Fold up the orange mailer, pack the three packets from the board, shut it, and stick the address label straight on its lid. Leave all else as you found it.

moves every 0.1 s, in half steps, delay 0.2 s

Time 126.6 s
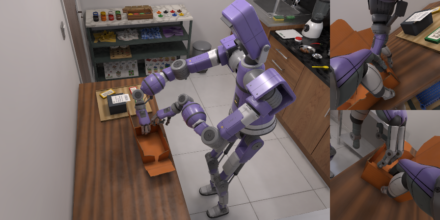C542 R475790525500600500533500406004t516546622i521564625m504565624r487564620e525713573 L497777526484599499598517514060t515491625i523416625m506416626r490459566e560734460

hold
Rt500512495i500491497m500496499r500498499
Rt500501500i500500501m500499500r500500501
Rt500499500i500501500m500501500r500501500
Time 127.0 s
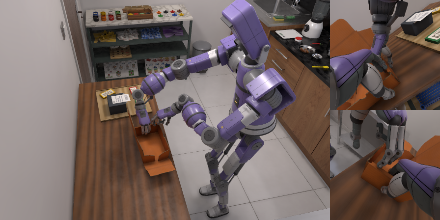C542 R475790525500600500533500406004t516546622i521564625m504565624r487564620e525713573 L497777525483599498598517514060t515491625i524416625m506416626r490459566e560735460

Rt500499500i500502500m500502500r500502500
Rt500499499i500502499m500503499r500503499
Rt500498500i500503500m500503500r500503500
Rt500484500i500508500m500508500r500509501
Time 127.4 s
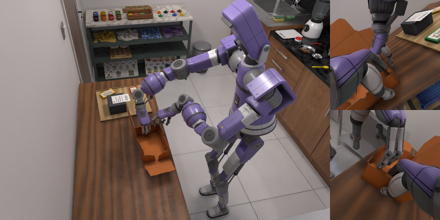C542 R476789525500600500533500406009t515543623i521567625m504566625r487566620e525713573 L497777525483599498598517514060t515491625i524415625m506416626r490459566e560735460

Rt500480501i500509501m500508501r500509501
Rt500483501i500506500m500505500r500506501
Ri500501500m500500501r500501500 Li501501500
Ri500497500m500498500r500498500
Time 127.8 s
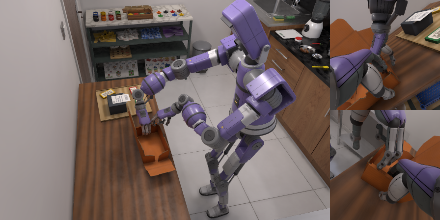C542 R476789525500600500533500406028t515531623i521574625m504573625r487574621e525713574 L497777525483599498598517515061t515491625i524415625m506416626r490459566e560735460

Rm500498500r500497500
Rt500499500
Ri500499500 Li501502501
hold
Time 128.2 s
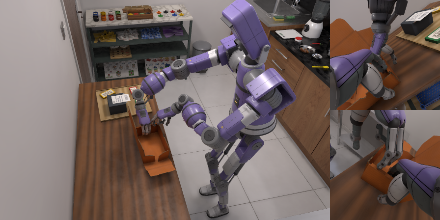C542 R475789525500600500533500406036t515522624i521573625m504573625r487573621e525713574 L497777525484599498598517515061t515491625i524415625m506416626r490459566e560735460

hold
hold
R498500502
Li500502500
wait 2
R501464494500508500500t500498500i500502500m500501500r500502500e492472543 L506492491499502494500t500507500i501496501m500494500
R506428487500516500500e490448577 L511468482t500508500i501493501m500492500
